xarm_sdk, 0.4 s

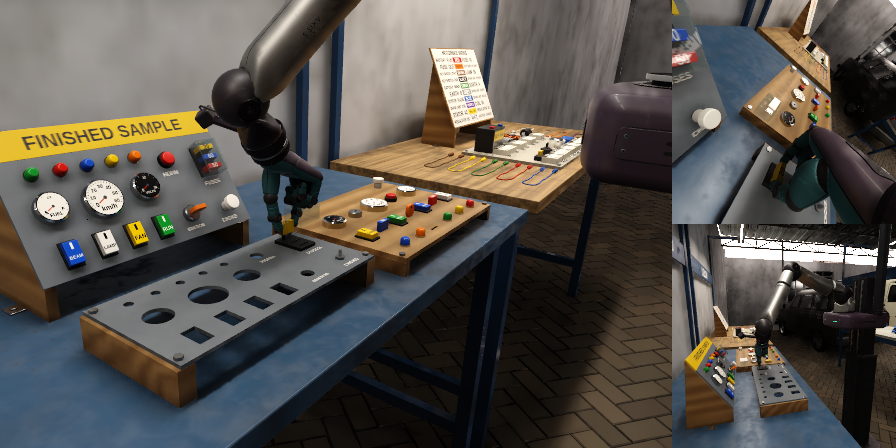R 584 57 51, 0 0 -100, 1 -100 0, 14, tips 15 27 124, 15 65 125, 7 45 63, -11 43 56, -22 42 51. Base. Camera 58 682 335, 53 -78 -33, -82 -57 4
arm.set_servo_cartesian([584.0, 57.2, 50.5, 179.8, 0.0, 0.4])
arm.set_gripper_position(120)
arm.move_thumb(14.9, 26.8, 123.9)
arm.move_index(14.9, 65.4, 125.1)
arm.move_middle(6.6, 45.4, 62.8)
arm.move_ring(-10.5, 42.6, 55.6)
arm.move_little(-22.1, 41.8, 50.5)
base.move(0.0, 0.0, 0.0)

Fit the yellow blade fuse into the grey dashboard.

arm.set_servo_cartesian([584.2, 57.8, 42.8, 179.8, 0.0, -0.1])
arm.set_gripper_position(0)
arm.move_thumb(17.9, 48.8, 116.9)
arm.move_index(18.9, 43.3, 117.1)
arm.move_middle(6.6, 44.6, 63.5)
arm.move_ring(-10.8, 42.8, 55.4)
arm.move_little(-21.6, 41.8, 50.4)
base.move(-0.2, 0.1, 0.0)
